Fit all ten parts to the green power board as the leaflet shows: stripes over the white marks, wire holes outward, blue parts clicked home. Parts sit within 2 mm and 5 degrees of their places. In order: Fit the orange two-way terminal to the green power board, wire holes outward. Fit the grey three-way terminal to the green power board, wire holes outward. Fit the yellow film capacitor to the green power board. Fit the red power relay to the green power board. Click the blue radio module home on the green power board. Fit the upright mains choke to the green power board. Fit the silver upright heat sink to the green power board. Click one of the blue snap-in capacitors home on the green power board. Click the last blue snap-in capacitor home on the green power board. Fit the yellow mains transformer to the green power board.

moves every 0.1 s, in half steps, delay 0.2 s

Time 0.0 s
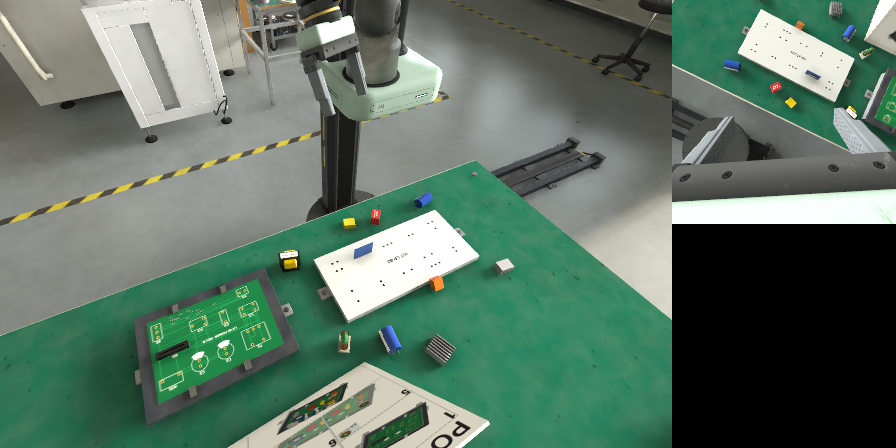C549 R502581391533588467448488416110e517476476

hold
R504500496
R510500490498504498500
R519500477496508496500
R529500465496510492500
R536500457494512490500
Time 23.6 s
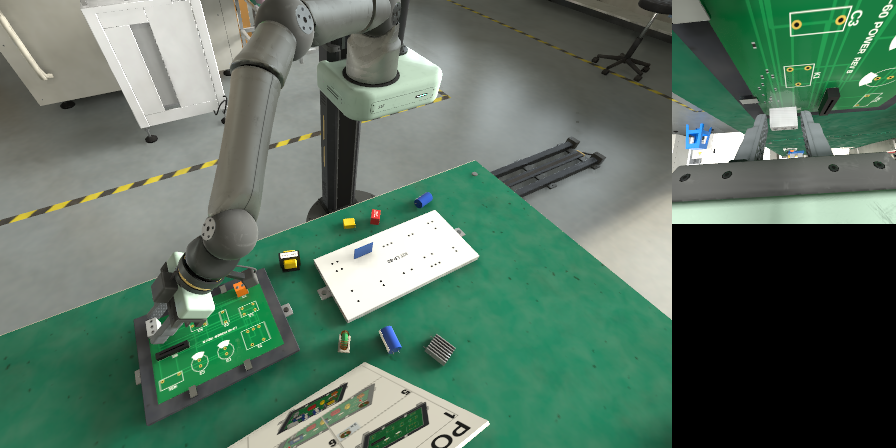C549 R423636306437570468546500411037e475555405

R504470504500498500500
R515474513500494500500
R531480525500486500500
R552490542500478500500
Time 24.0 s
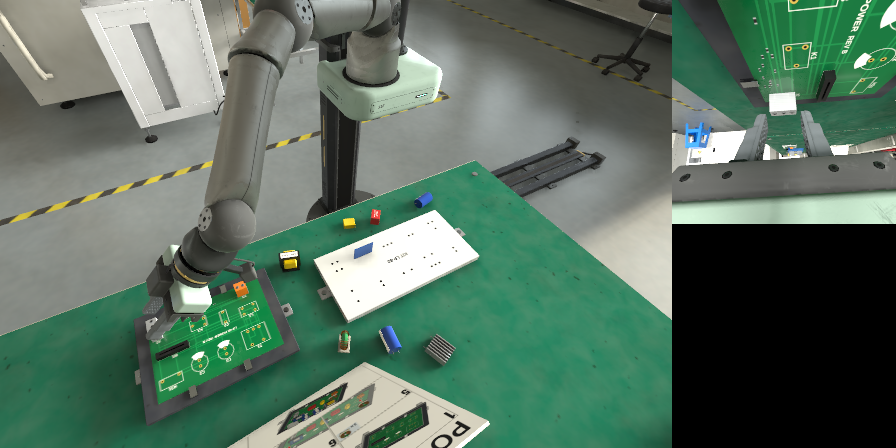C549 R423630307437570467547500412037e474548407

R566498557500472500500e492414542
R575500563500468500500e494418546
R579502567500466498500e498426544
R583502567502466498500e496436544
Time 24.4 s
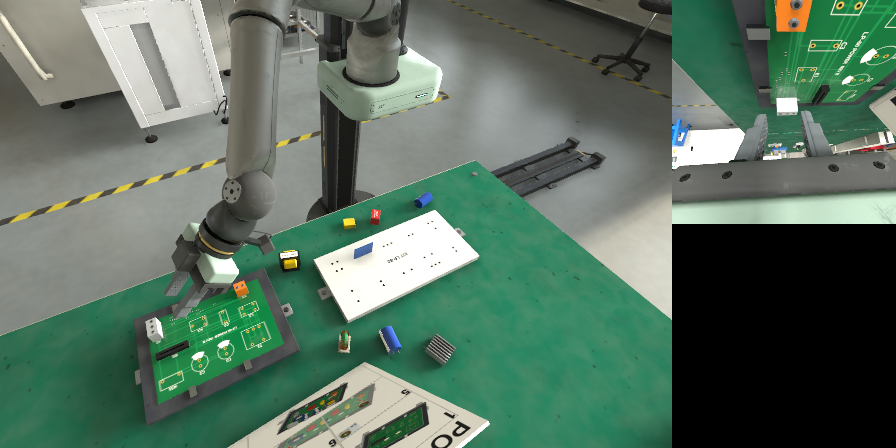C549 R434628315442570458560500420037e473535413

R581500567502466498500e490450544
R581500565500466500500e484460545
R581502565500466500500e478470545
R581500565500466500500e476476545
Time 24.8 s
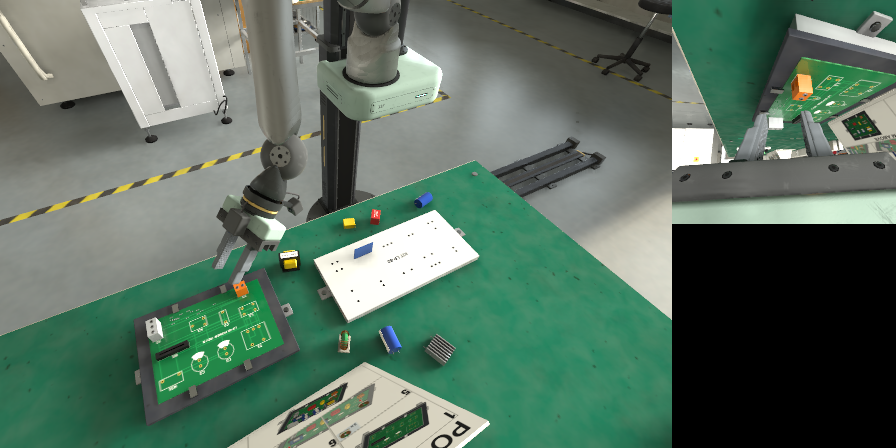C549 R453628331457570443580500440037e471518425

R581500565500466498500e476480543
R581500565500464498500e476484539
R581504565500464500500e473492535
R581510563500466500500e471502529
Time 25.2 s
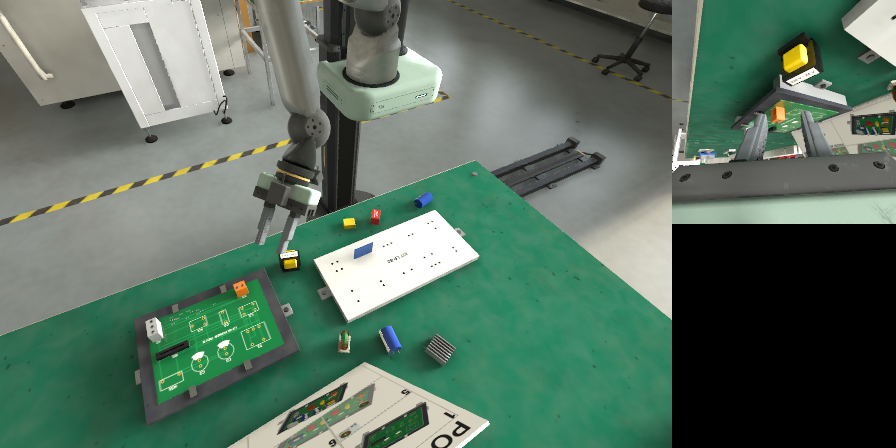C549 R469629344471570435591500460037e467514433

R581520563500466500500
R579532565500466498500
R577540565500466498500
R574540561498468500500e464546497
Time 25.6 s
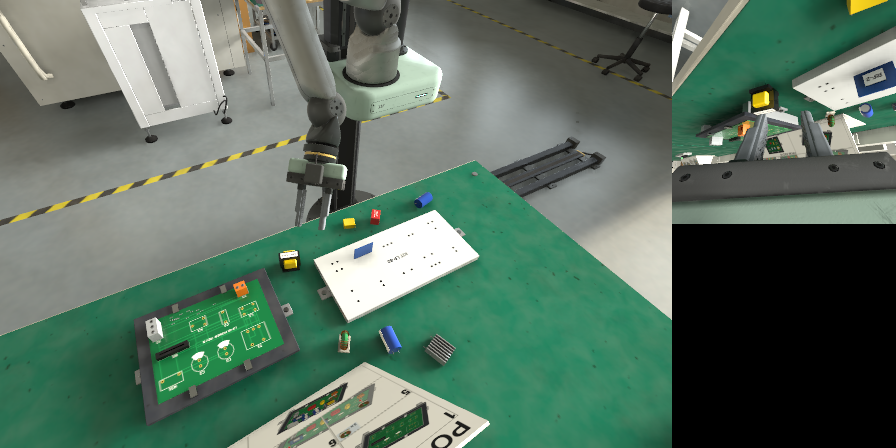C549 R487631359489571430599501485037e462514439

R564532552498472500500e470544495
R543522536500480498500e482528497
R525512521500490500500e492514496
R510506510500496500500
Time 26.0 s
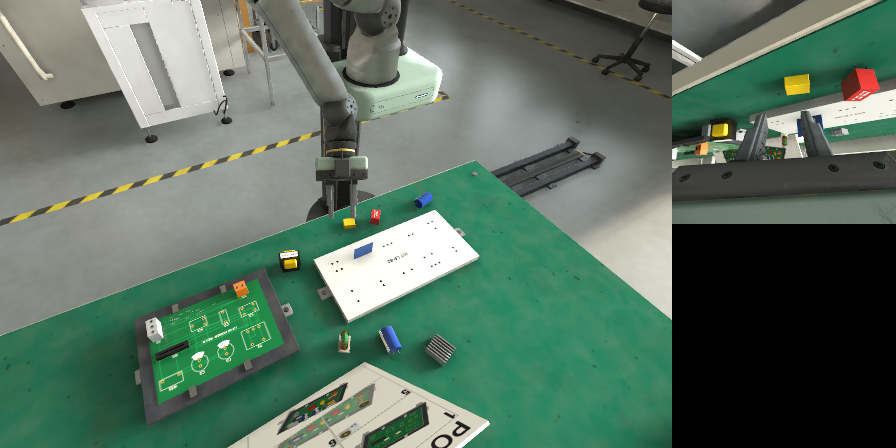C549 R503639372506570429600500509037e455523438

hold
hold
hold
hold
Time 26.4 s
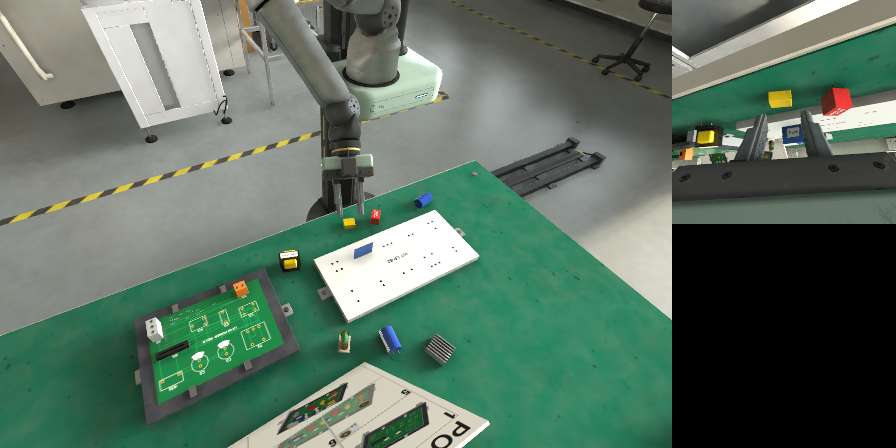C549 R506641375510570429599500514037e454525438

R498504500
R498516500
R498526500502500500500
R498524500
R500516502
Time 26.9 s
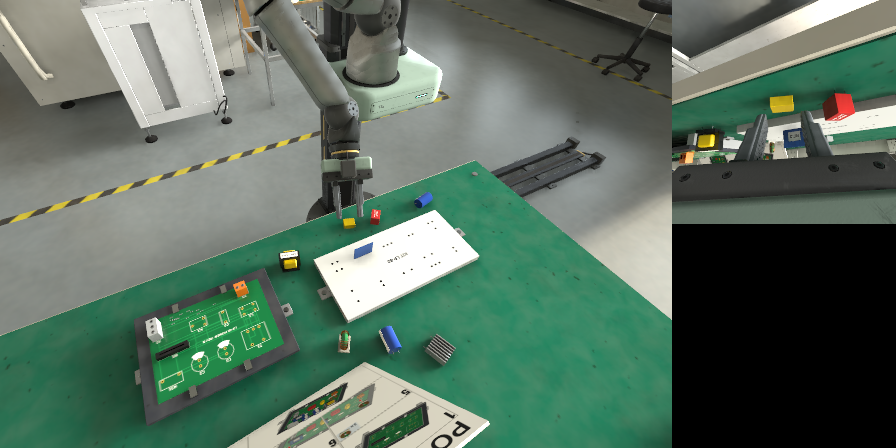C549 R506643375510570430599500514037e453527438

R498508502500502500500
hold
hold
R500500500500500500463
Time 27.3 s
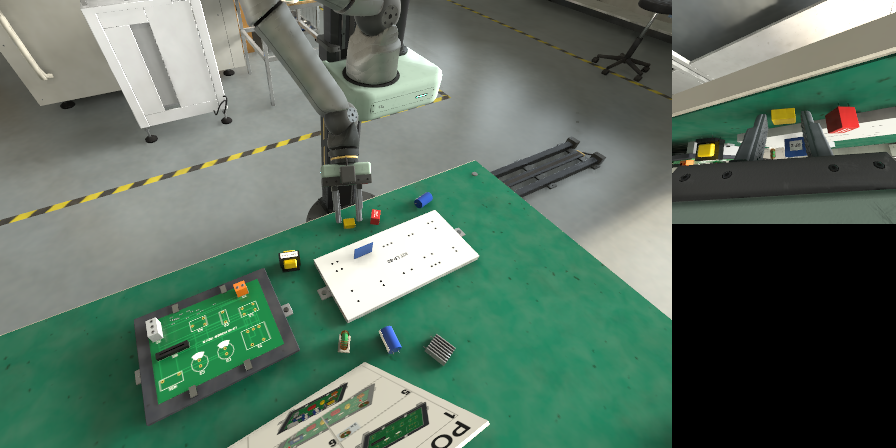C549 R506646375510571430599500513037e452530436

hold
hold
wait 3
R500494500
R500488500
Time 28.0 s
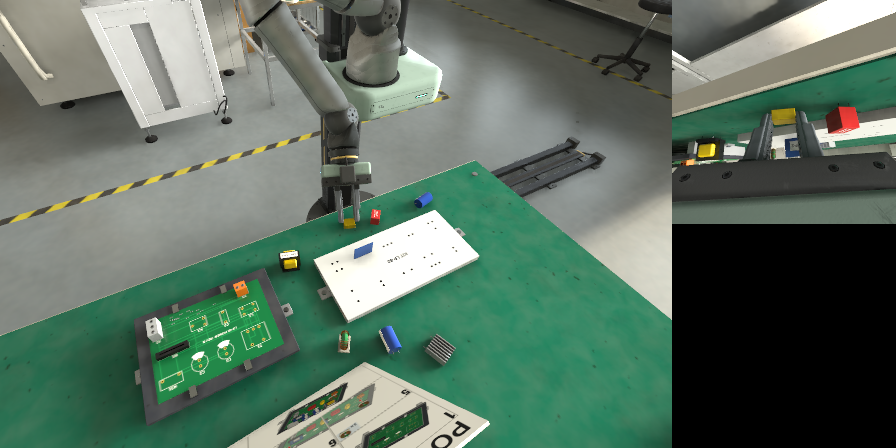C549 R506646375510571430599500513025e452530436

R500476500
R500464500500500502500
R498456496502496504500e523444521
R492452488504492508500e533434525
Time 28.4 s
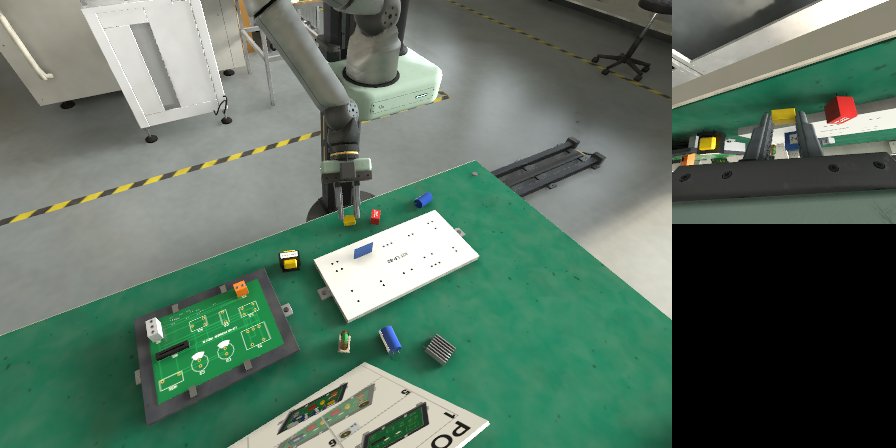C549 R506642375509571430599500513025e453527437

R483450481509486514500e553422522
R477452473511482520500
R473462469511480524500
R471472467513478526500
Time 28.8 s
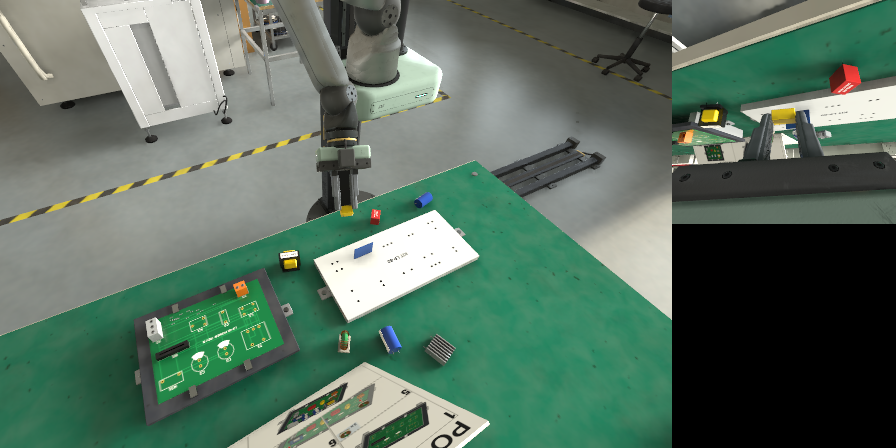C549 R503631372509575434598507521025e461512441

R471484465513476526500
R471494465513478526500
R469500467513478526500
R471500467513478526500
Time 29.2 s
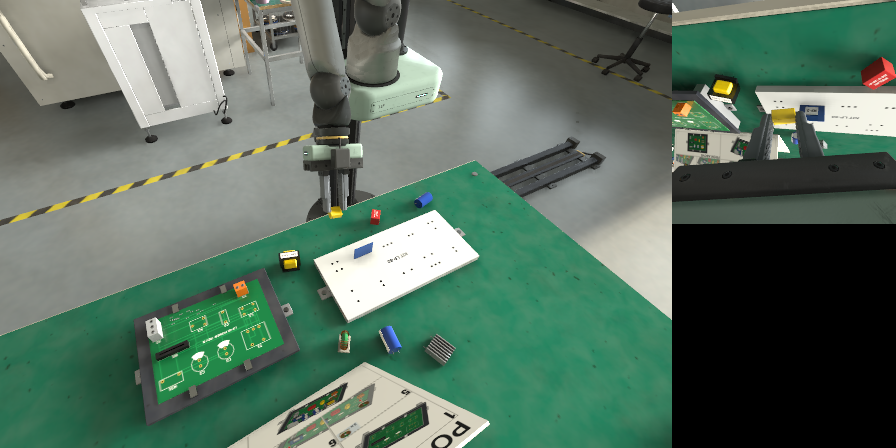C549 R496626364504583444588523541025e480499439

R469500467513478526500
R469500465513478526500
R469500465513478526500
R469500467513476528500
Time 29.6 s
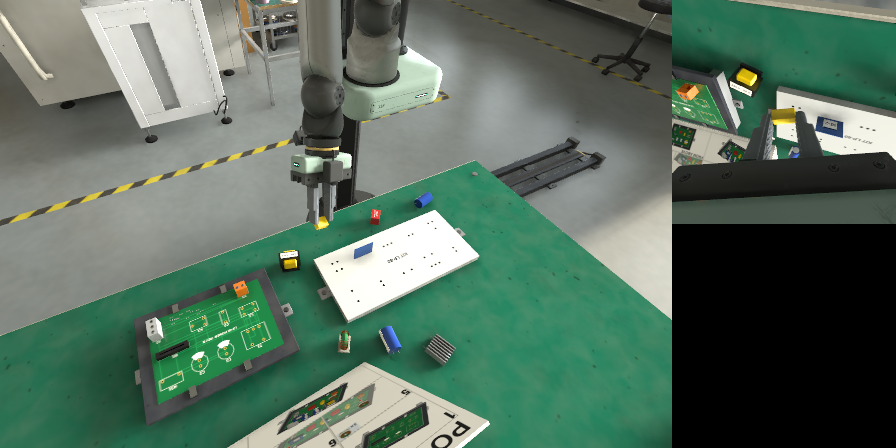C549 R490627357498587452576533556025e491498434

R469500467511476528500
R471500467511478526500
R471500467513478526500
R471500465513478526500
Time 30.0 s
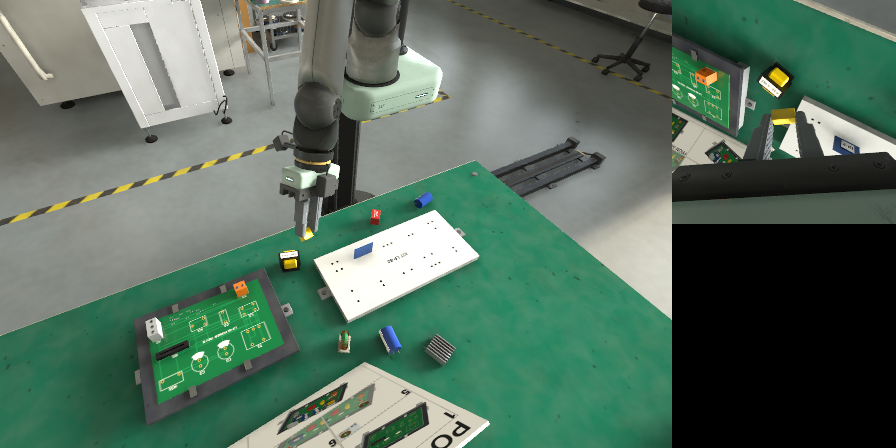C549 R482626349488591459554540574025e506500424

R469500465513478526500
R469500467513478526500
R469500467511478526500
R469500467511476526500
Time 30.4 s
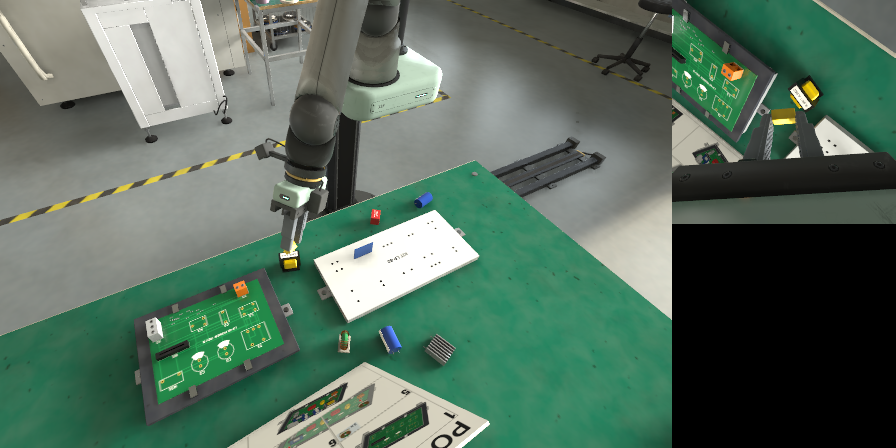C549 R475626342477591466533540586025e514506417

R469500465513476526500
R469500465513478526500
R471500465511478526500
R471500467511476528500
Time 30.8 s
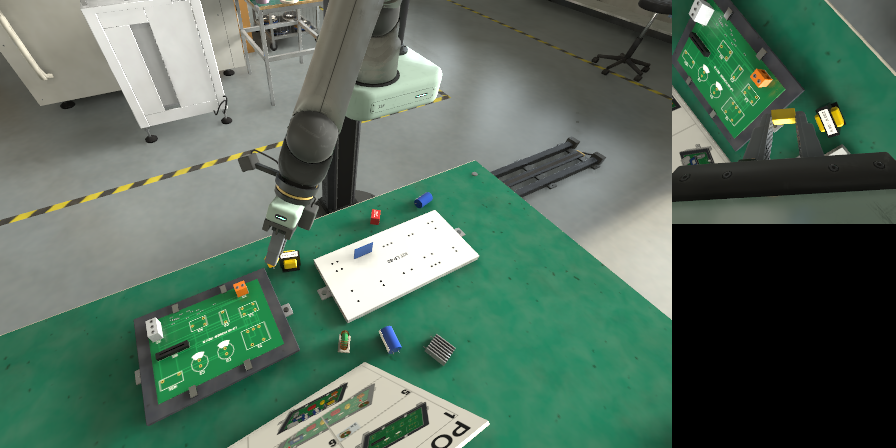C549 R469626335467589469512536592025e518511412

R471500467513476528500
R469500465513478526500
R469500465511478526500
R469498465511478526500
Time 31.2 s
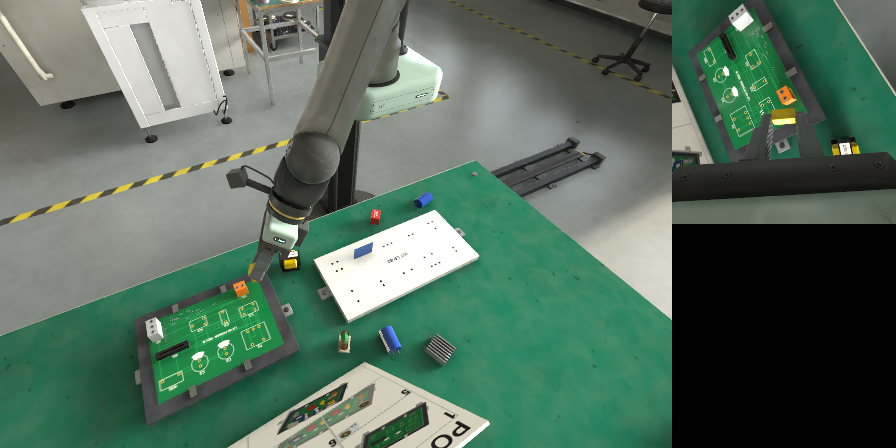C549 R461626327453584471486525596025e523520405

R471498465513476526500
R471502465513476526500
R471510467511478524500
R475518469509480522500e515552477
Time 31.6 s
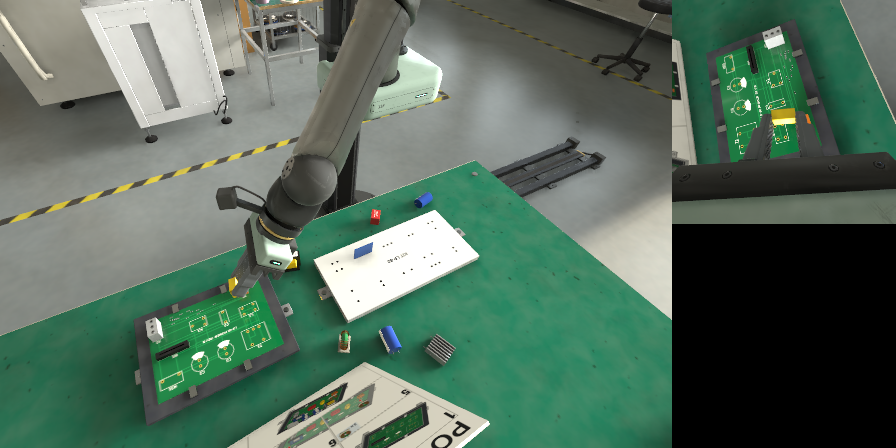C549 R455626320444578470468513594025e524527402

R479526479507486516500
R489530486504490510500
R494522494502496506500
R498514498
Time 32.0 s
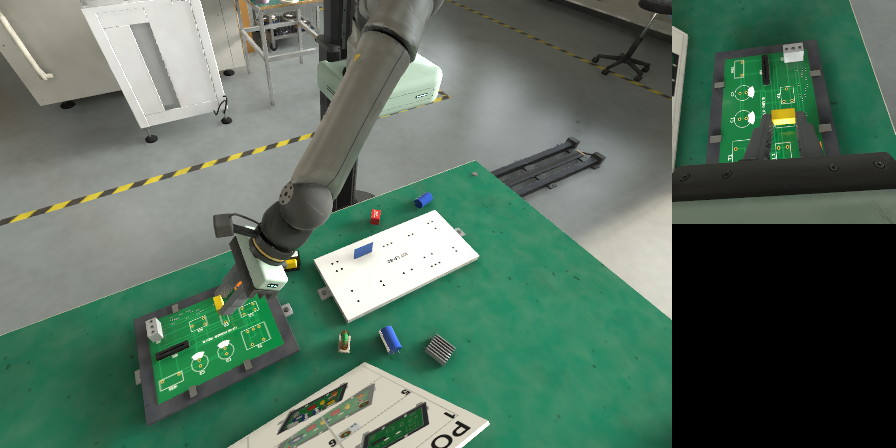C549 R450631314438572468455501589025e526537397

hold
R500502500
hold
hold
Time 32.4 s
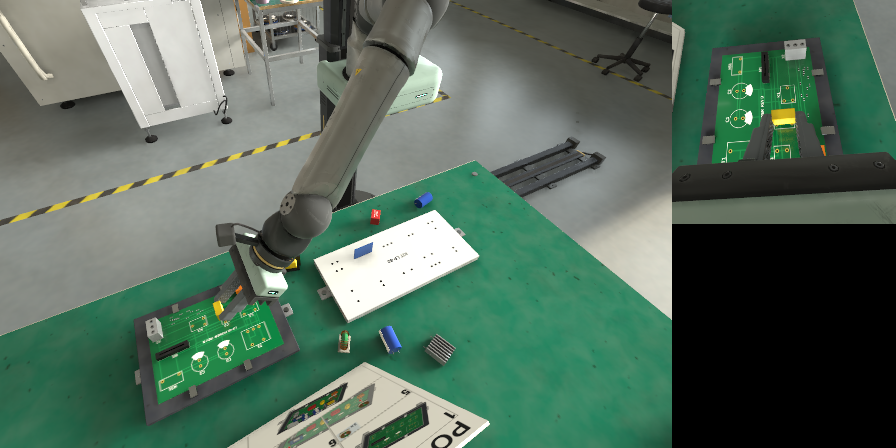C549 R450633314437571467454500589025e526541396

hold
R502504500
R504508500500498498500
R502510500
R500508500
R500508500
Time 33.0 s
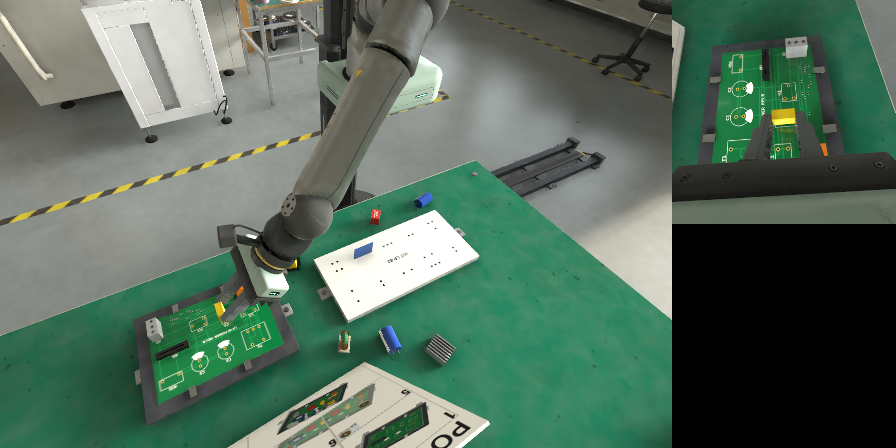C549 R450634314438571467453500589025e526541396

R500506500
R500508500
R500508500
R500506500
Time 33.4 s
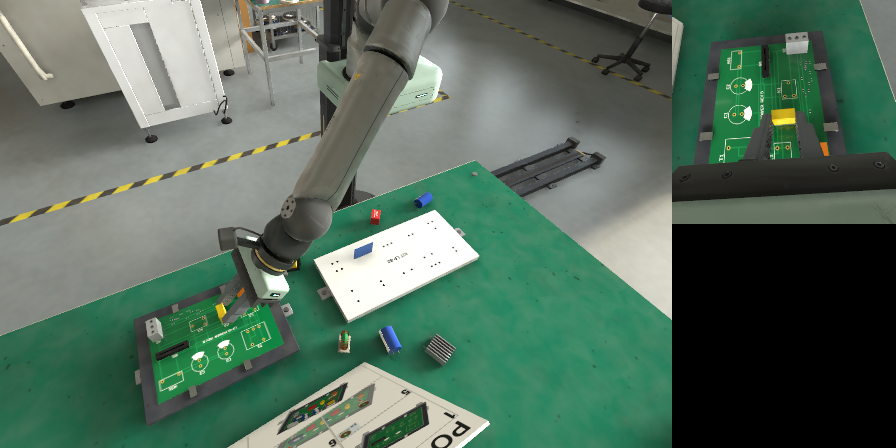C549 R450636314438571467453500588025e526542396

R500504500
hold
R500506500
hold
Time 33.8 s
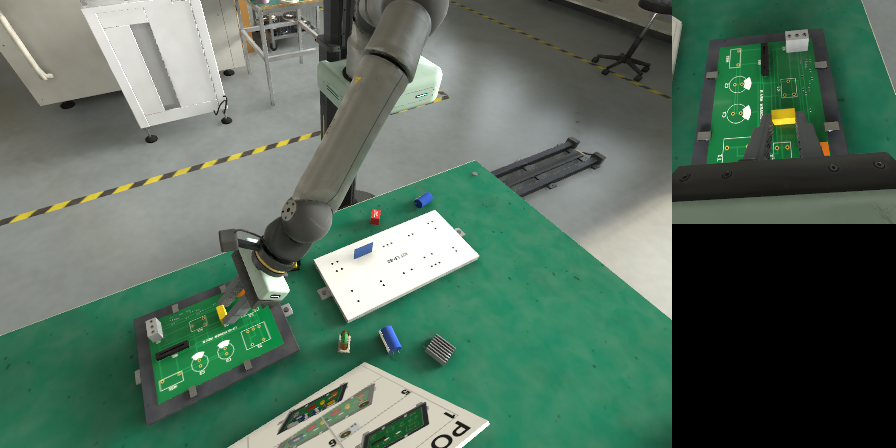C549 R450637314438571467453501588025e526543395

hold
R500500500500500500500
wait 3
R500500500500500500510
R500500500500500500508
hold
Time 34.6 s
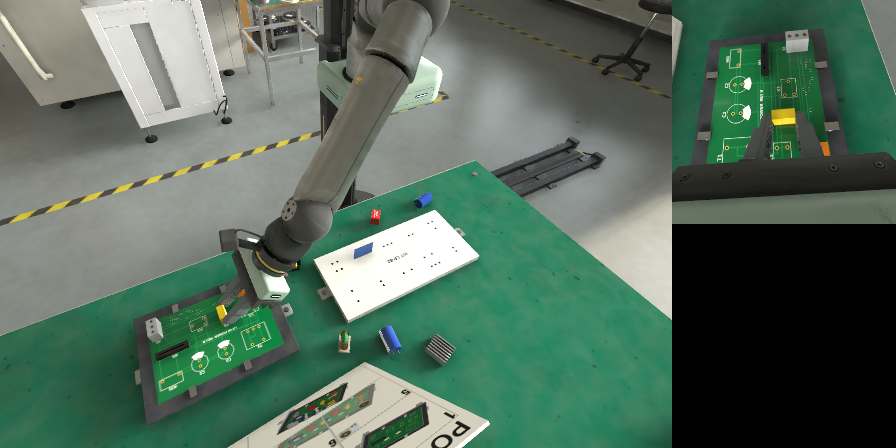C549 R450637314438571467453501588026e527543395

hold
R500498500
R500494500
R500486500
R500476500
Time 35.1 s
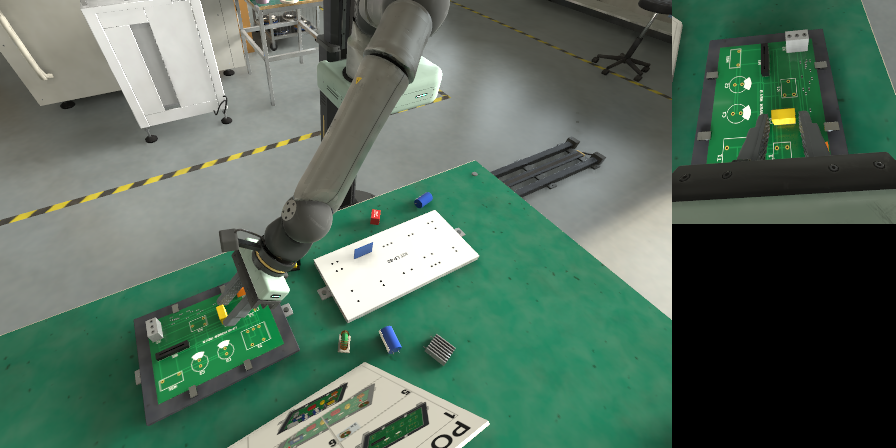C549 R450637314438571467453501588033e527543395

R504470504500498500500
R512472512500494498500
R527480525504490498500
R548490544506482496500
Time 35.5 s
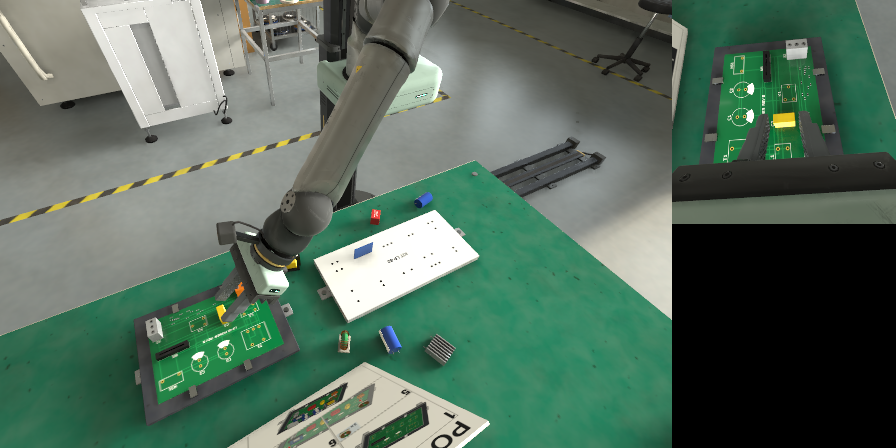C549 R451632314438571466453501588033e527539397

R564498558508476494500
R571500565510474494500
R575502567510472494500
R577500569510472494500
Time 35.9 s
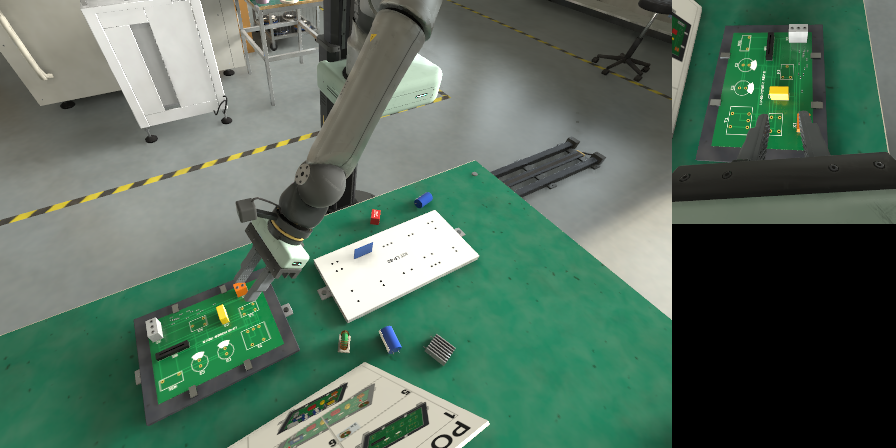C549 R460629323445574461442499581033e532527402

R577500569510472494500
R577502569510472494500
R577502571510472494497
R575502569512472494500
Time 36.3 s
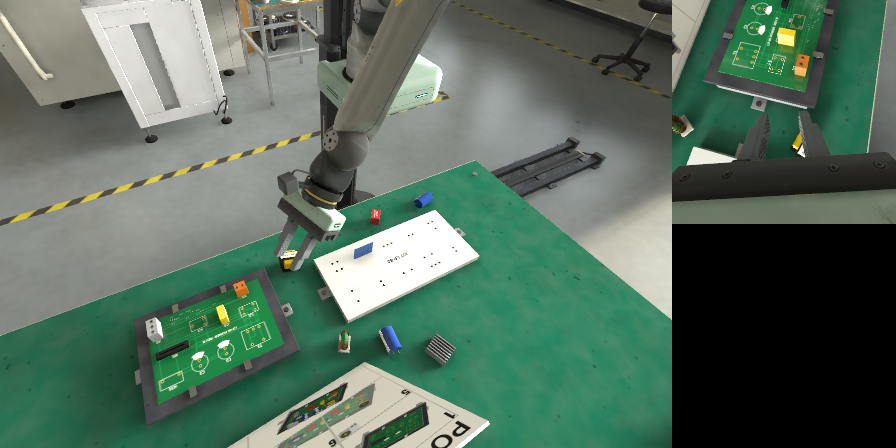C549 R477629338457579456426497567033e540516411

R575502569512472494500
R577502569510472494500
R577506569510472494500e505466538
R575514569510472492500e503472532
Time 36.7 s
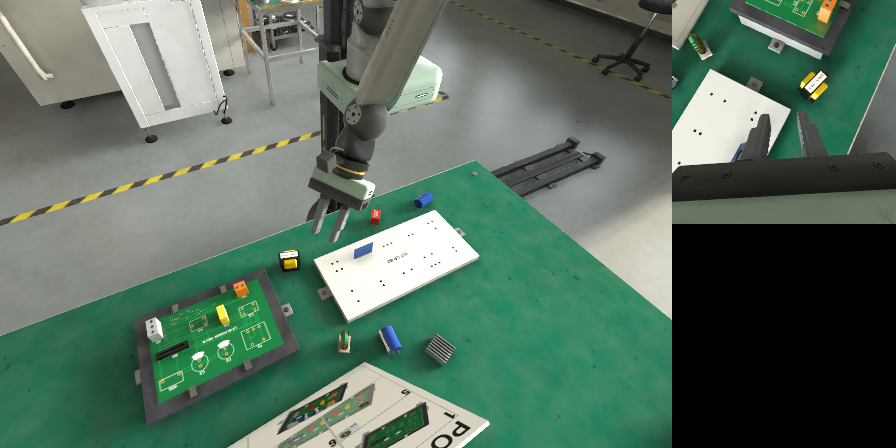C549 R494630353471584454413496549030e546507420

R573522567510472492500
R573530565510474494500
R562530558510478496500
R544522540506484496500
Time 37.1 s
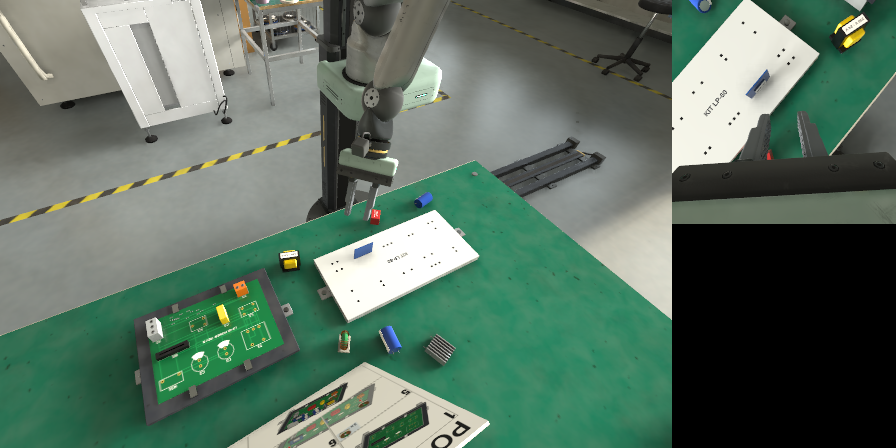C549 R511632368485588455404499529030e550502427

R525514523504490498500
hold
R502502502
hold
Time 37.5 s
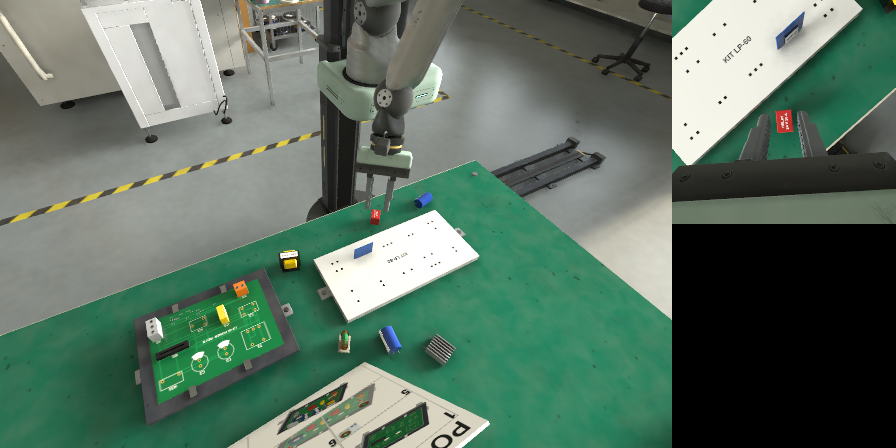C549 R521637378493591458401500516030e555503429

hold
R498502500
R498508498
R498522498500498500500
R498532500
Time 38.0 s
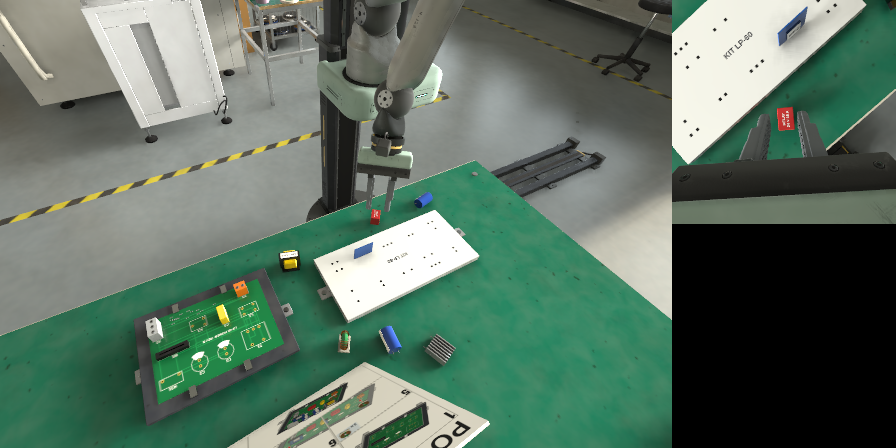C549 R521638378493591459401500516030e555503428

R498530500
R500520500
hold
hold
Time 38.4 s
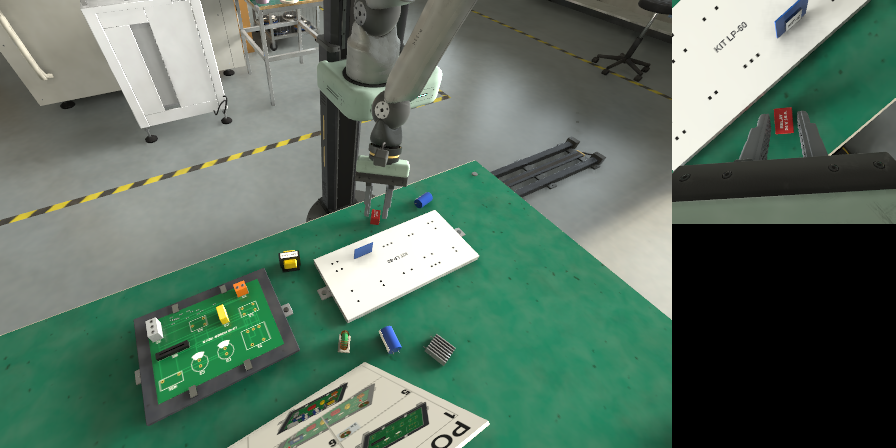C549 R521644378494591459401500515030e559510423

R500500500
R500500500500500500470
hold
hold
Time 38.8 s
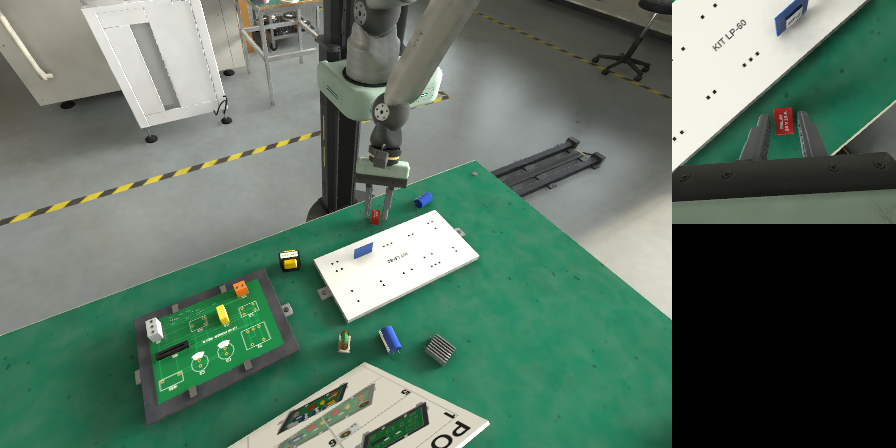C549 R521644377494591458401500515027e559510423

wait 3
R500496500
R500488500
R500476500
R498466498
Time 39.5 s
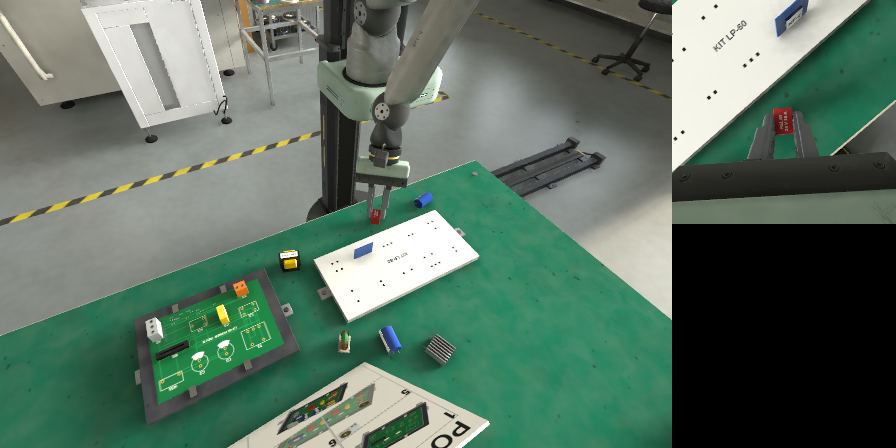C549 R521644378494591458401500515019e559510423

R490456490500504500500
R477452481500508500500
R457452464500514498500
R438454448500520498500
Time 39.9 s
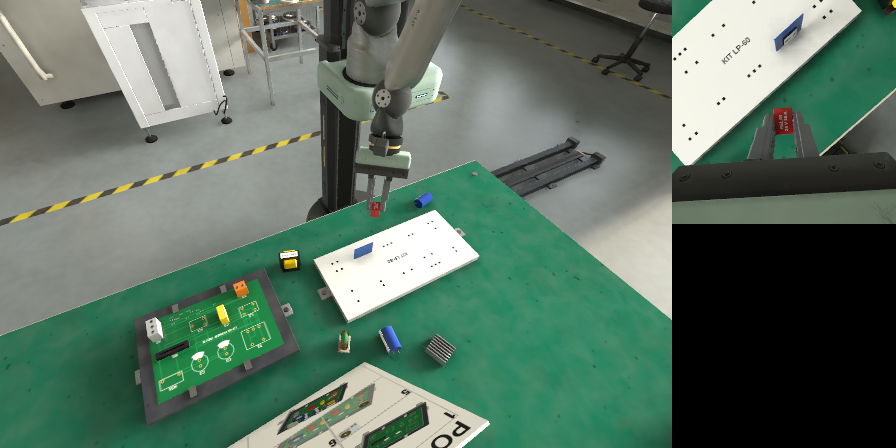C549 R520635376493591458401500517019e553502428

R426466439500524500500
R421478435500526500500
R419488433500526500500
R417494433498526500500e405518476
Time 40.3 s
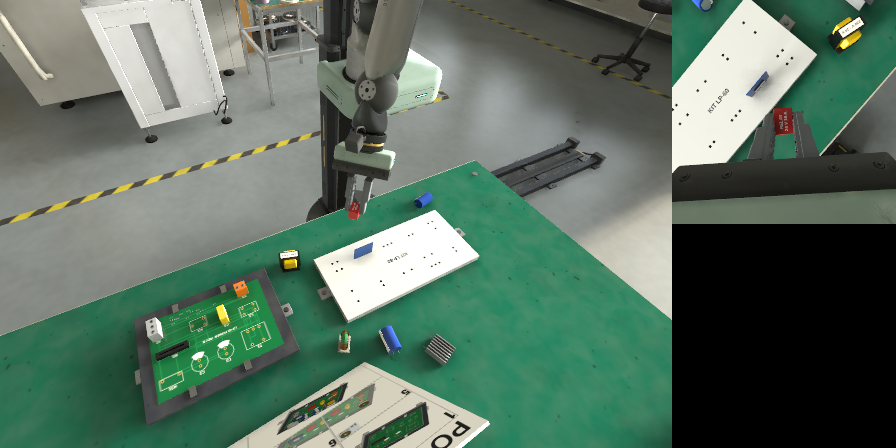C549 R506627365487591460405500532019e534495430

R421498433498526500500e427528473
R423500433500526500500e433534473
R419500435500526500500
R421500435498526500500
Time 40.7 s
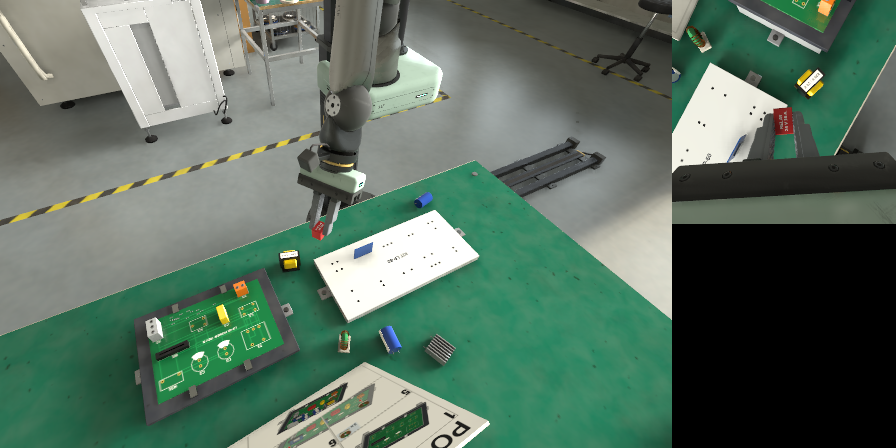C549 R488626350479591463414500551019e511499425

R421500435498526500500
R421500435500524500500
R421500435500524500500
R421500435498526500500
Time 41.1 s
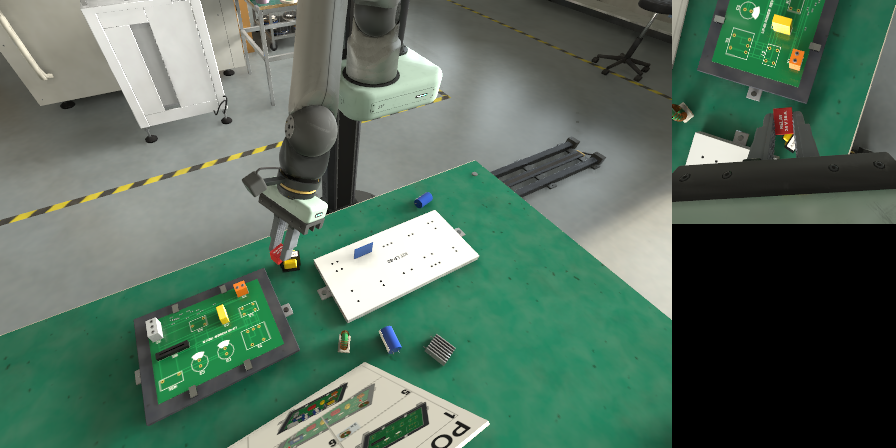C549 R470626336472591468426501567019e498508419

R421500433498526502500
R421500435500526502500
R426500439500524500500
R432502443498522500500
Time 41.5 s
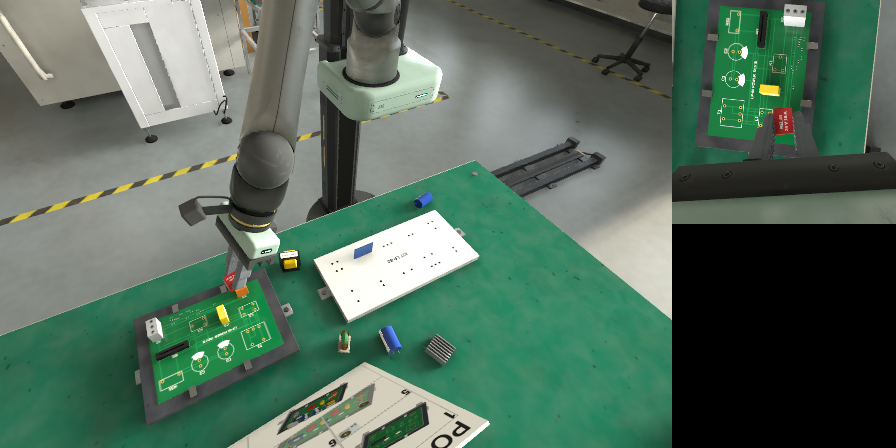C549 R452626322467591475440500580019e490521412

R450508456498516502500
R469518473498510502500
R485524487
R496528494
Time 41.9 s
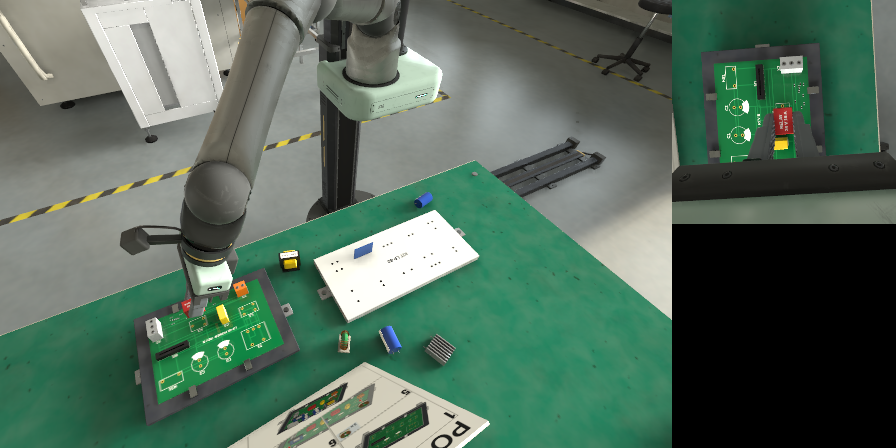C549 R440628311464591480452500588019e485540404

R500524500
R500514500
R500506500
hold
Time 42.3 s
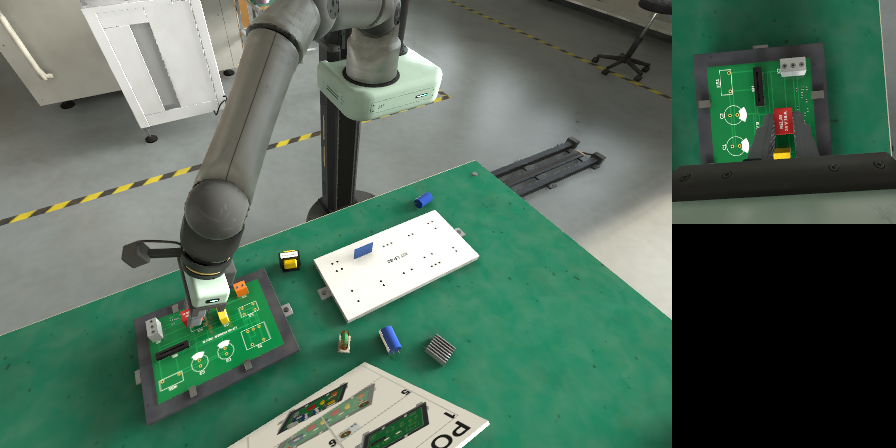C549 R438633310463591480453501588019e485546402

hold
R500502500
R502506500502502500500
R504508500
R504508500
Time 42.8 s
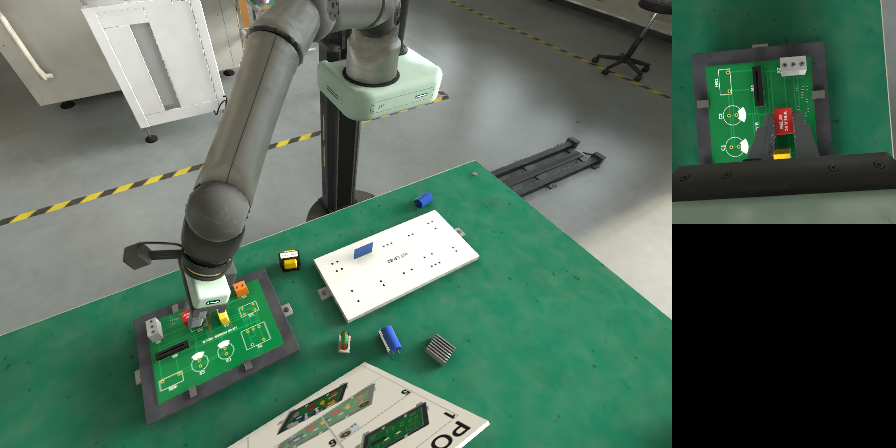C549 R438634310463591480454500589019e485547402

R500506500
R500508500
R500508500
R500506500
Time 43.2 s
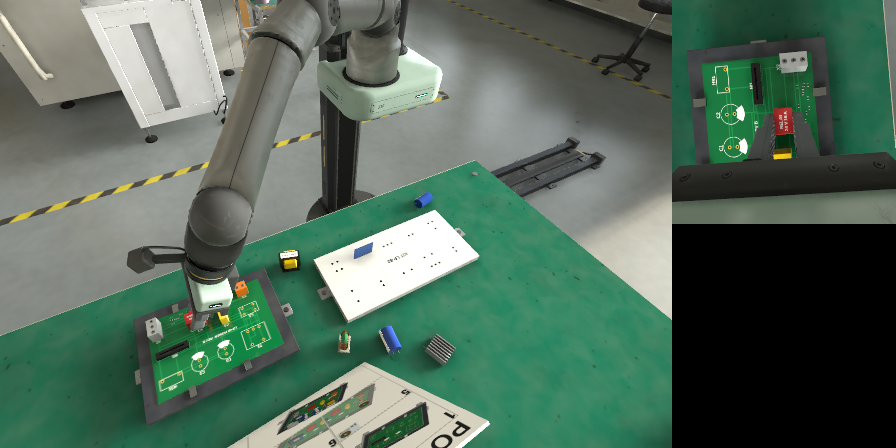C549 R439635310463591481454500589019e485548401

R500506500
R500506500
R500506500
hold
